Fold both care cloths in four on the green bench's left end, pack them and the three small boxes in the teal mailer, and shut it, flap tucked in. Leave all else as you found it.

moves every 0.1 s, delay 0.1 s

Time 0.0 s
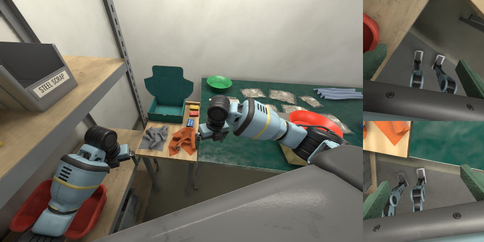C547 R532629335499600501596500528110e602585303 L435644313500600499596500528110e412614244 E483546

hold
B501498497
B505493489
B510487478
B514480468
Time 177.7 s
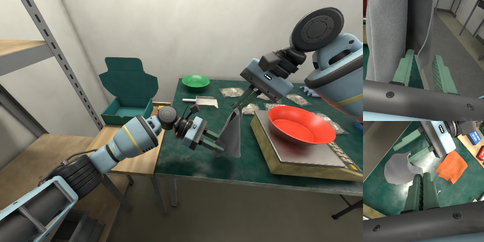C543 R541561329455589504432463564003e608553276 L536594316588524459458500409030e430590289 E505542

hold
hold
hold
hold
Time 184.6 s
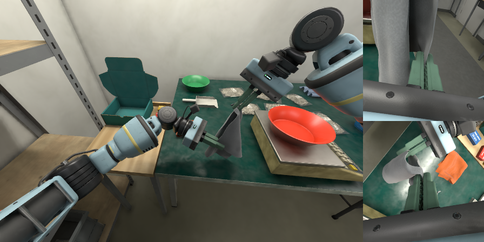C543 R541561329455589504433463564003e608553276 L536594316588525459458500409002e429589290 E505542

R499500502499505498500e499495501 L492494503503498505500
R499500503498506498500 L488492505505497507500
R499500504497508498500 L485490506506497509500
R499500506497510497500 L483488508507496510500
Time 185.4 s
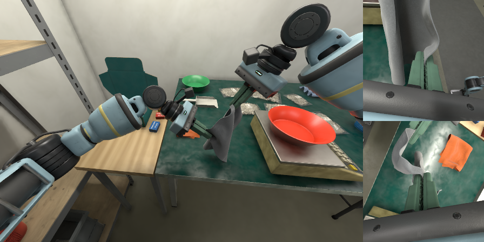C543 R540561333463593507449473582003e605550279 L524585322581553475466508406002e417575295 E505542

R498500506497511497500 L481488511508495512500
R498500507498511497500 L482488512508495512500
R498500507500512498500 L482488512508494512500
R497501506502512499500 L482489512507493512500
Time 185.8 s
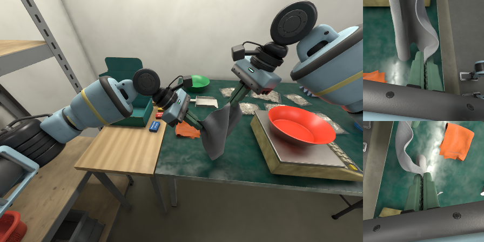C543 R539562336469595510465479591003e601548281 L514579328570571491473515405002e411561297 E505542

R497502506503511500500e502498499 L482489513507493512500
R498503507504511499500 L483489514507493512500
R498503507504511499500 L483489514507492512500
R497504506503511500500 L483490515507492512500
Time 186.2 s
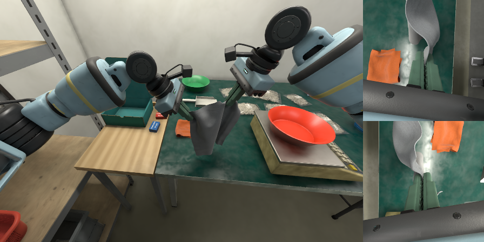C543 R538563339472594519479475594003e602547281 L507575333557582505480520404002e410553298 E505542

R497505506503511500500 L484490516507492512500
R497506507504511499500 L484491516507492512500
R497506507503510499500 L485492516506493511500
R497506506503510500500 L486493516506493510500e505482501
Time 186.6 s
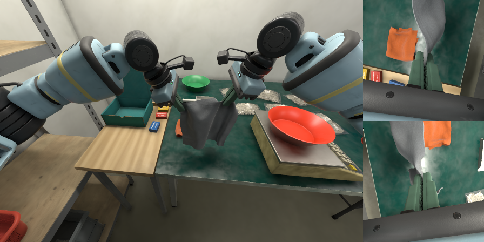C543 R537565342478593529497470595003e601548281 L499571341538590522488528405002e411543299 E505542

R498505505503509500500 L489493514505494509500e504483500
R498504504502507499500 L491494510504496508500
R498503503501505499500 L493496508503497506500
R499502502501503500500 L495498506502497504500
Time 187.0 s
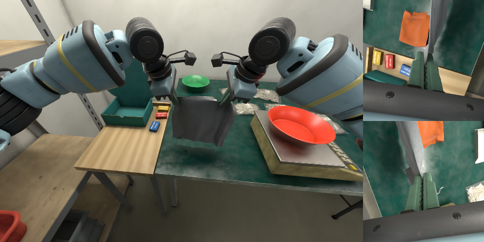C543 R536567344482592534507467594003e600549282 L495568346525592530491533406002e413537299 E505542

L498499503
L500500501501500500500
R500500500
hold
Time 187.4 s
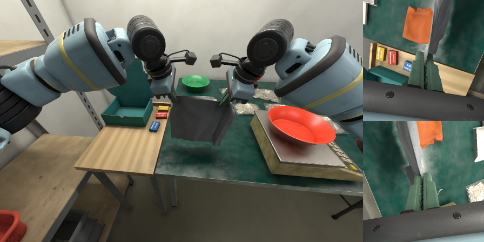C543 R535567344482592535508466594003e600549281 L494568347524592531491534406002e414536299 E505542

hold
hold
hold
hold
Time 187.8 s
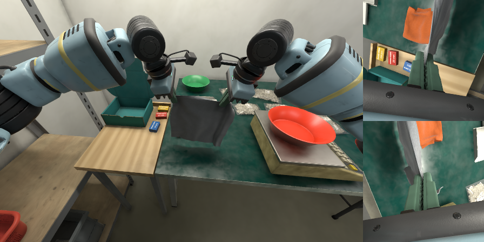C543 R535567344482592535508466594003e600549281 L494568347524592531491534406002e414536299 E505542

hold
hold
hold
hold
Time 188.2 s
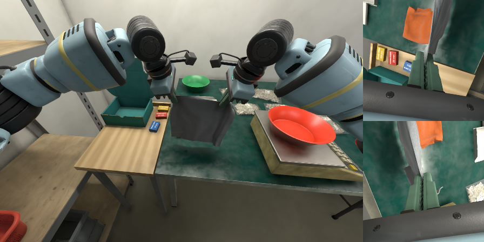C543 R535567344482592535508466594003e600549281 L494568347524592531491534406002e414536299 E505542

hold
hold
hold
hold
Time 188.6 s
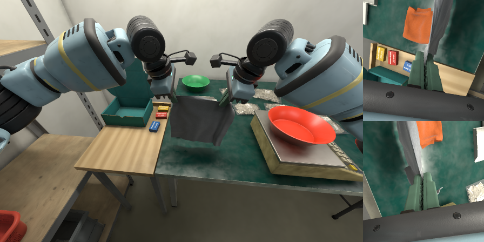C543 R535567344482592535508466594003e600549281 L494568347524592531491534406002e414536299 E505542

hold
hold
hold
hold
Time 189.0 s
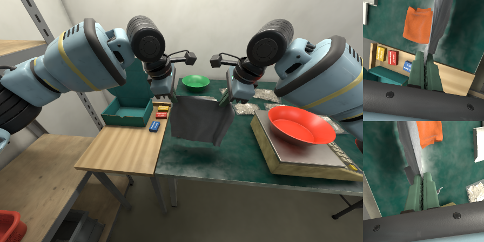C543 R535567344482592535508466594003e600549281 L494568347524592531491534406002e414536299 E505542

hold
R501501503500501499500 L500502503500499501500
R501503507 L500505506
R501506509500501498500 L500508508500499502500
R502508507500501498500 L500511508
R501510501 L499513501500500501500
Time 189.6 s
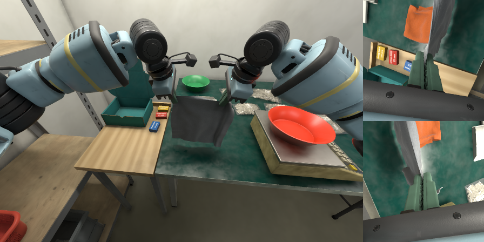C543 R536569347484592535508466594003e599549282 L494570349522592532492534406002e415537299 E505542

R500512493500500499500 L499514493500500501500
R499514483 L498514484
R498515477 L498515478
R498517477499500500500 L498516477
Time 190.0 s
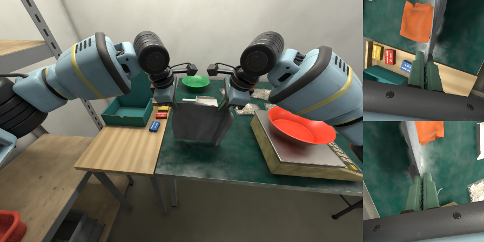C543 R535575342485592535508466594003e602554280 L494577345521593532492534406002e412541299 E505542

R499517479e510507493 L498517479499500500500
R499517481498500500500 L498518481
R498518482 L498518482499500500500
R498519481498500500500 L498519482498500500500
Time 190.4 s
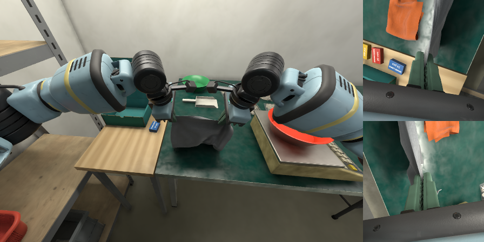C543 R535583333485593534508467594003e606558277 L493585336521593531492533406002e408545298 E505542

R499518481 L499519482498500500500e495506498
R499518481498500500500 L499519482498500501500
R499519481497500500500 L498518481497500501500
R498519482496500500500 L498519481496500500500
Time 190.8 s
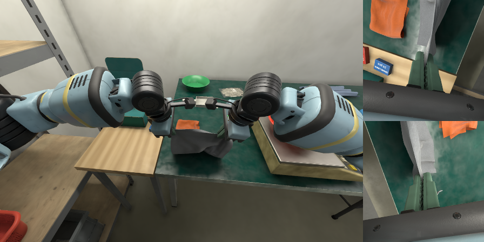C543 R534591325485594531508470595003e608563275 L492593328520594528491531405002e406549297 E505542

R498519482495500501500 L498520482495500500500
R499518482495500501500 L498519482495500501500
R499519481495500500500 L499519481495500501500
R498517481495500500500 L498517481495500500500
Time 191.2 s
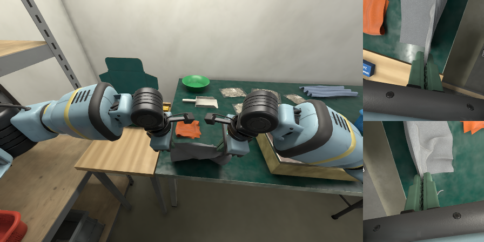C543 R533599317484596525508476597003e610567272 L492601319519596522491524403002e405554296 E505542

R498515482494500500500 L498516482494500500500
R499513483493500501500 L499513484493500501500
R499511485493500501500 L499511486493500501500
R499507490495500500500 L499508490495500500500
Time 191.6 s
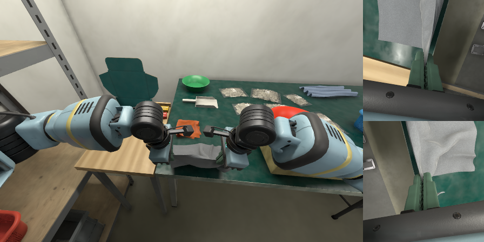C543 R533605310484597517509484598003e611570271 L491607313519597514491516402002e405556295 E505542

R499505493496500500500 L499505493497500500500
L500502496
hold
R500500500
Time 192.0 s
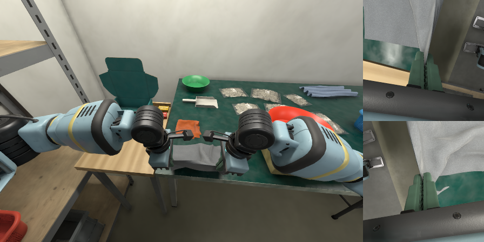C543 R532608307484598511509490599003e610571270 L491610309518598509491511401002e404558295 E505542

hold
hold
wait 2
R501498503499500500500 L500499502498500500500
R501496507497500500500 L500497505496500501500
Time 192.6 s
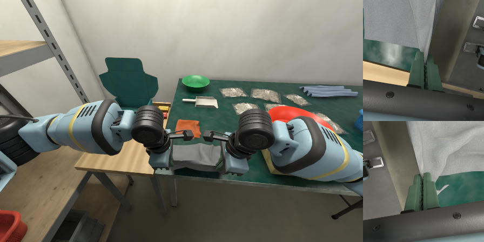C543 R532608307484598511509490599003e610572270 L491610309518598509491510401002e404558295 E505542

R500495511495500500500 L501496509495500501500e504494503
R501496515493500500500 L501496512494500501500
R501496519491500500500 L501497515492500502500
R501497522491500500500 L502498517491500502500
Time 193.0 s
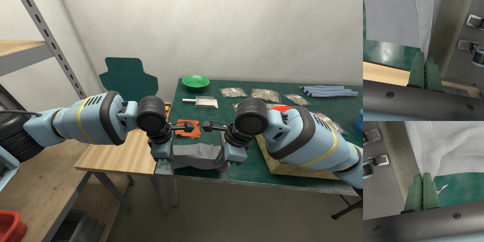C543 R533605312483599502508499600003e608570273 L491608314517599500491501400002e406556296 E505542

R502501524492500499500 L502501519492500502500
R502504524494500499500 L503504520493499501500
R502508523494499500500e485495510 L502507520494499501500
R502511522494499500500 L502510520495499502500
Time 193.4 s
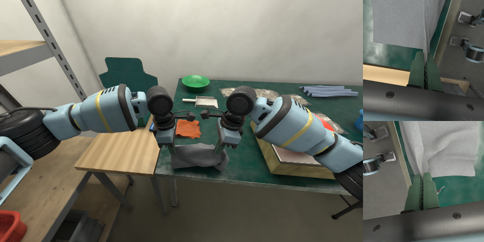C543 R533606323484598490508511599003e600568278 L492609322514598488492489401002e413556298 E505542

R501512522495499499500 L502512520495499502500
R501513522496499499500 L502512519494499501500
R501514521497499499500 L502514518495499501500
R501516520497499500500 L502517517495499502500
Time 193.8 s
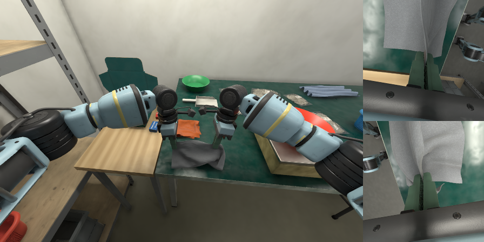C543 R534613333485597481506520598003e590567283 L493615332512597478494479402002e423559300 E505542

R501519518497499500500 L501519514496499502500
R501520515497499499500 L501519512497499502500
R501518511498498499500 L501519510497499502500
R501516508499498499500 L501518507498499502500
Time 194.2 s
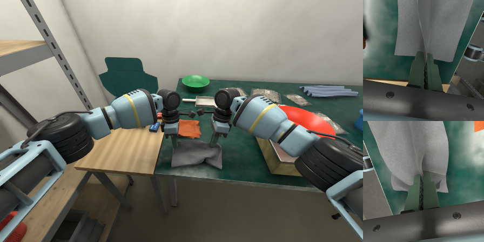C543 R534621340486596476504524597003e580568286 L494623337509596472496472404002e433563300 E505542

R501513505499499499500 L501514504499500502500
R500509503 L501509503499500501500
R500505501499500500500 L500505502
R500502500
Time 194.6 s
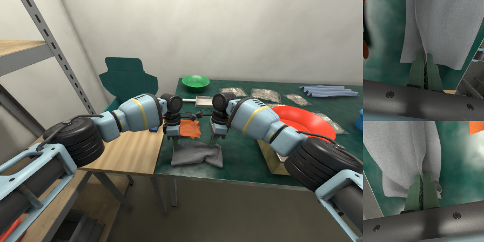C543 R535625342487596475503526597003e576568287 L494628339508595470497470405002e437565300 E505542

hold
hold
R500496500501500498500 L500498500e499495501
R500492500502499497500 L500497500501500500500
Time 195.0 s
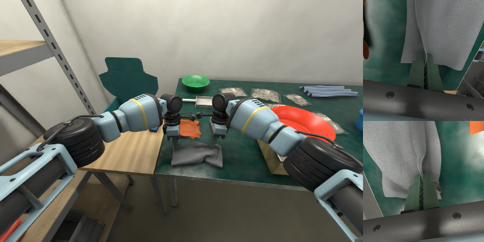C543 R535625342488596475504526597003e576568287 L494628339508595470497471405002e437564300 E505542

R501487501503499495500 L501494501501500501500
R501484501504499494500 L501493501501500501500
R501483501505499493500 L501493502501500501500
R502485501505498491500 L501494502501500501500
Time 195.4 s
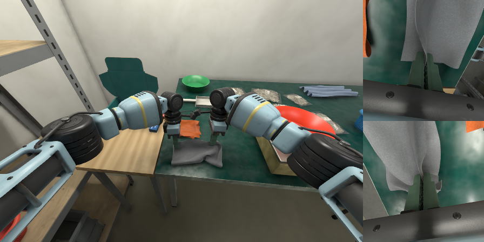C543 R535618342497598481504519598003e578565287 L494625339507596472497472404002e437562301 E505542

R503488502506498491500 L502494502501501501500
R503492503506498492500 L502494502502501501500
R505497506507498492500e501492501 L502496503502500502500
R506500509507498493500 L503497504
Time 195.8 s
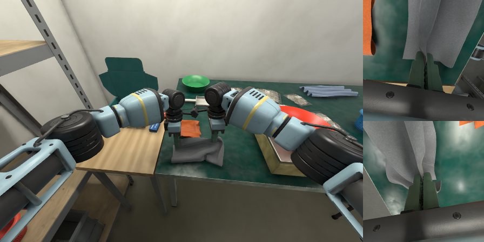C543 R536615344511599491503509600003e578562288 L495623340504597474497475403002e438560301 E505542

R506502509506498495500 L503498504501500501500
R504505507505498497500 L502500502
R502508503502499501500 L500504499499501501500
R501513498498499504500 L498508497497501501500
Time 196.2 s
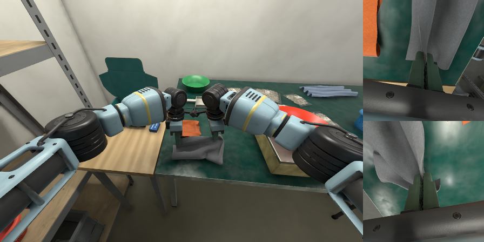C543 R538616347515599498501502600003e578561288 L496623341503597475497475403002e440560301 E505542

R500516494497500505500 L498511496497500500500
R499516492497500505500 L497511495
R499514492498500504500 L496509496499500500500
R499510494499500502500 L497508497
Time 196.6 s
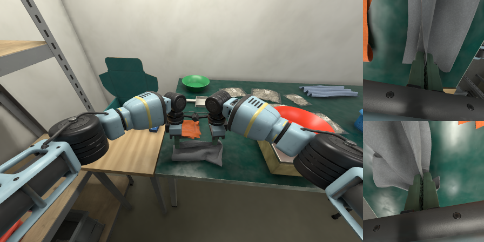C543 R538624344507600494500506600003e581566286 L495628339503596471496472404002e440563300 E505542

R500505497499500501500 L499505498499500501500
hold
hold
hold
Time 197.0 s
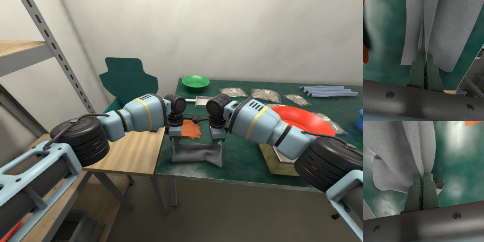C543 R538625343506600493500507600003e581567286 L495629339502596471497471404002e441564300 E505542

R501500500500500500510 L499499500501500500509
R501500500500500500521 L499499499501500500521
R500499500 L500499499501500500500
R499499500500500500517 L501498499502500500515
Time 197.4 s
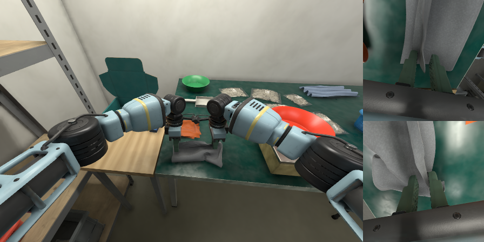C543 R538625343506600493500507600024e582567286 L495629338502596472497472404023e439564300 E505542

R499499499
R500498499 L499498499501500499500
R501493499501501501500 L500492499502500499500
R501486499 L500485498504500499500
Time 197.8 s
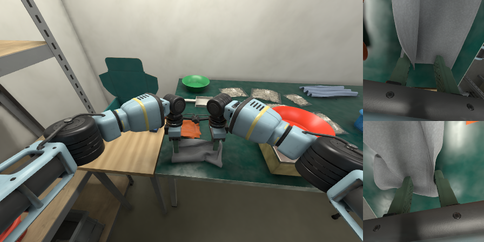C543 R538623342505600493501507600035e583567285 L494627338503597475497475403035e437563300 E505542

R502480495502501503500 L499479496506501498500
R502479492502502504497 L498477494507501498497
R503485489502503504500 L498483493507501498500e479488501
R503493486502503504495e522500492 L498492491507501499492
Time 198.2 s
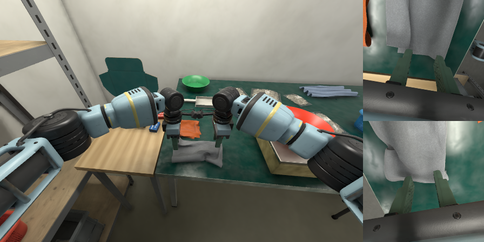C543 R539615339500600496503504600032e590565284 L494618336506599485495485401032e427558301 E505542

R504499482501503504500e524502489 L498497489506501499500
R504500478501502504495 L498498487506502498495
R504501473501502504500 L497500485505502498500
R505501471501502504500 L497500485505501499500
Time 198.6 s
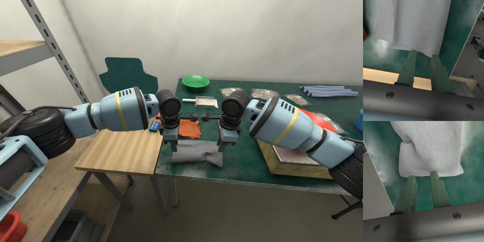C543 R541615329494600499507501600023e601567278 L493617330508600494492495400022e419557300 E505542

R504502476501502503500 L498500487504501499500
R503502482 L499500490503501499500
R501501491 L499501495
R500500498500500500497 L499500499500500500497
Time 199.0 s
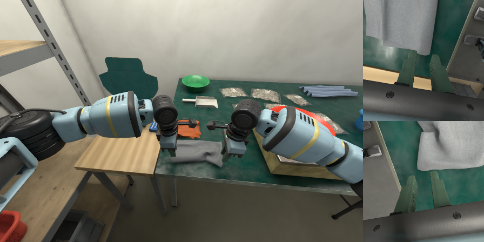C543 R542615321492600501509500600023e607569274 L492617326509600499491500400022e416557299 E505542

R500500500
hold
hold
hold
R499508506500501500497 L502508505500500501497
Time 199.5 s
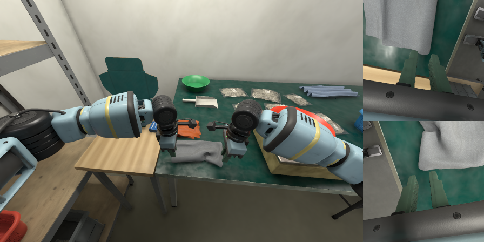C543 R542615321492600501509500600020e607569273 L492617326509600499491500400019e415557299 E505542

R498516511500502499494 L504516509
R498519513500502499500 L505519511500500501497
R498517512500502499500 L504517510
R499514507 L502514506
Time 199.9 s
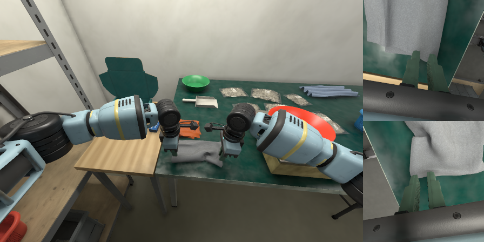C543 R541623326493600501512500599014e603572275 L494624330507600499491500400013e420561299 E505542

R499511502 L501510502
R500509500 L500509500
R500509500 L500509500500500501500
R500509500 L500509500
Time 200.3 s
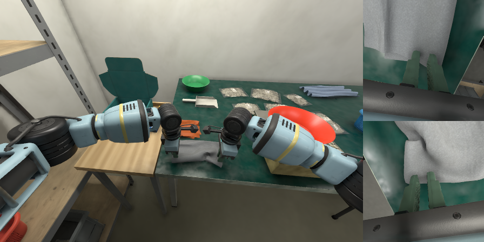C543 R541627327493600501512500599014e602574275 L494629330507600499491500400013e421563299 E505542

R500508499 L500508499
R502505497500499500500 L499505497
R504502495 L498501495
R506501493500498500500 L498501493
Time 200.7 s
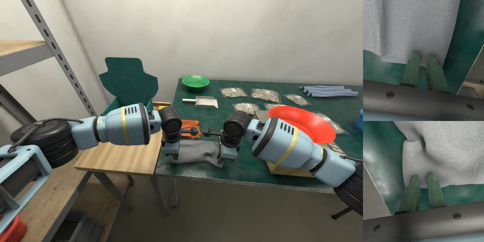C543 R542629326493600501512500599014e602575274 L494631330507600499491500400013e421564299 E505542

R506501493 L498501493
R506501493500498500500 L498501493
R506501494499498500500 L498501493
R505500493499498500500 L499501493
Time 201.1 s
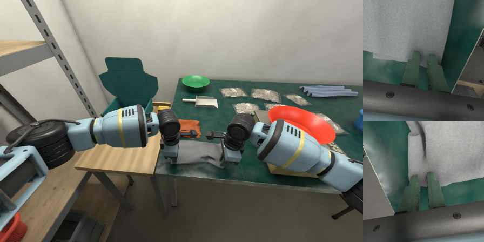C543 R544629323493600501508500600014e606575272 L493631326507600499491500400013e418565298 E505542

R505500493 L499501493
R506501494500498500500e507496496 L498501493e496497500
R505500494 L498501493
R503500496500499500497
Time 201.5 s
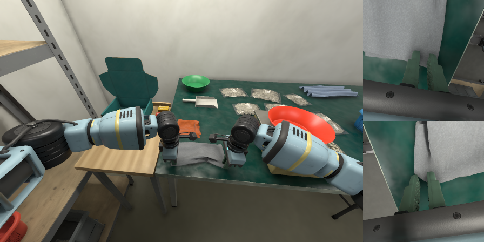C543 R547629320493600500506500600014e609574270 L492631323507600499491500400013e417564298 E505542

R501500499500500500493
hold
R500500500500500500510
hold
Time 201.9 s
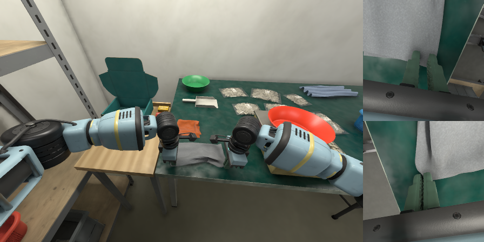C543 R547629320493600500506500600006e610574270 L492631323507600499491500400013e417564298 E505542

hold
hold
R500496500 L500497500500499500500
R500492500 L500492500500498500500
R501487500500500501500 L501486501500497500500
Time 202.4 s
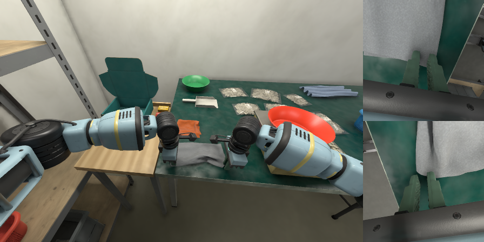C543 R547629320493600500506500600013e610574269 L492630323507600499492500400013e417564298 E505542

R501484500 L501484503500496500504
R502484500500500501500 L501485503500493500500
R502485500500500502503 L500488503500489500505
R503486499500500503500 L500491504500486500500
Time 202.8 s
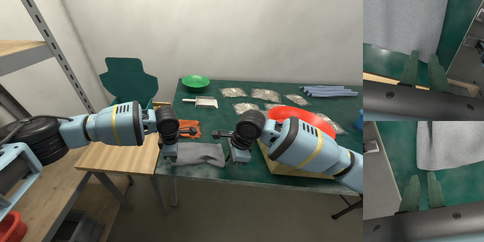C543 R548622320491600500506500600013e611571269 L492623324507600500502500400022e416561299 E505542

R504487498500500503505 L501492505499484500505
R504488498500500503500 L502493505499482501500
R504489497500500503503 L502494505500482501505
R505491496500500503500 L501495505500482501500e504495502
